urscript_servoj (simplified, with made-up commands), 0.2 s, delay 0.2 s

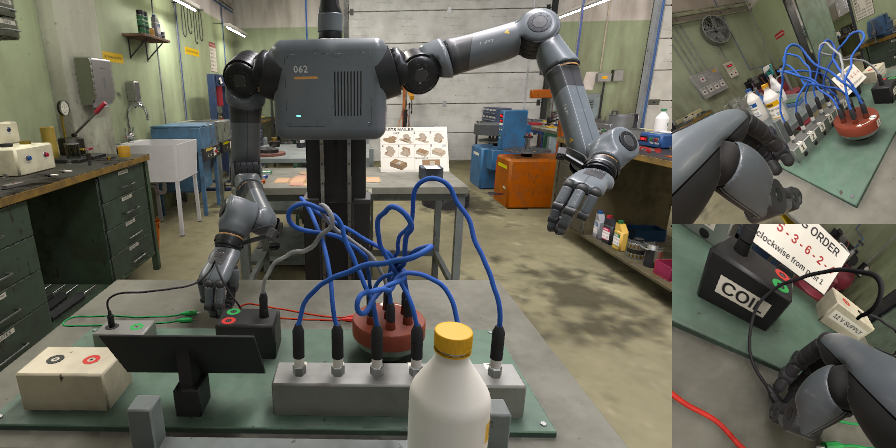R joints -22 12 -25 109 -24 -54 45, 425 -206 24, 2 -1 -100, 97 -24 2, 7, tips 17 36 123, 25 64 124, 6 55 124, -13 41 61. L joints -16 111 -43 98 33 48 55, 420 470 222, 17 -39 -90, -82 45 -35, 24, tips 16 -27 124, 25 -67 125, 6 -67 125, -13 -41 66. Torso joints 784. Base. Camera 1281 106 473, -96 -8 -28, -8 100 -1
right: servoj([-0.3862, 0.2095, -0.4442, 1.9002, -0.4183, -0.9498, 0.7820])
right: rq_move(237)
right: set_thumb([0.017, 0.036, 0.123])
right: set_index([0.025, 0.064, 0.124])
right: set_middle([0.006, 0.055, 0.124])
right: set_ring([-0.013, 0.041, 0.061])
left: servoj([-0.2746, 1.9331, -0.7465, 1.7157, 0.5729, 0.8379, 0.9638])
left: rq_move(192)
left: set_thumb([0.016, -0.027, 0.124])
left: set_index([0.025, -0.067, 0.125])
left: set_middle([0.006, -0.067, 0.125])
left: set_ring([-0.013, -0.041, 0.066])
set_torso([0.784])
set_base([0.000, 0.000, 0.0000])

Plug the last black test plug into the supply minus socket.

right: servoj([-0.4035, 0.2120, -0.4482, 1.9242, -0.4226, -0.9560, 0.7790])
right: rq_move(255)
right: set_thumb([0.018, 0.046, 0.119])
right: set_index([0.025, 0.059, 0.122])
right: set_middle([0.006, 0.049, 0.121])
right: set_ring([-0.013, 0.042, 0.057])
left: set_middle([0.006, -0.066, 0.125])
left: set_ring([-0.013, -0.041, 0.065])
set_base([0.000, 0.000, 0.0002])
